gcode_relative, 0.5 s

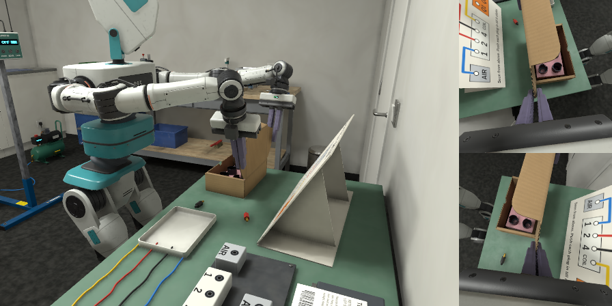R 620 -159 135, 0 36 -93, 100 0 0, 2. L 638 127 135, -3 -36 -93, -100 8 0, 10. Base. Camera 913 -985 479, -35 87 -33, 93 37 0

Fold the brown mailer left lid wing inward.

T1 G91 G1 X-6.7 Y0.4 Z0.0 A0.3 B-0.7 C-7.3 S0.4
T2 G91 G1 X-8.6 Y0.3 Z-1.1 A-0.3 B-0.9 C8.0 S0.0
